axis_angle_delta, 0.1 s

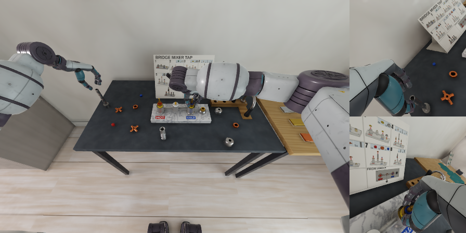R 721 -96 891, 0 2 -100, 53 -85 -1, 21, tips 20 36 153, 34 76 154, 9 79 154. L 784 502 976, 0 0 -100, -93 36 0, 34, tips 21 -31 153, 34 -85 155, 9 -85 154. Base. Head 1 52. Camera 203 1 1408, 62 1 -78, 2 -100 0

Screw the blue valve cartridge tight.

right position: 0.1 0.1 0.2; rotation: -0.07 0.02 -1.00 20.6; gripper: 0.6; thumb: 0.2 1.6 -0.4; index: -0.2 -0.7 -0.2; middle: -0.1 -0.8 -0.3
left position: 0.0 0.1 -0.1; rotation: -0.99 -0.15 -0.04 0.1; gripper: 3.4; thumb: 0.0 0.0 0.0; index: 0.0 0.1 0.0; middle: 0.0 0.1 0.0
base: 0.0 0.0 0.0
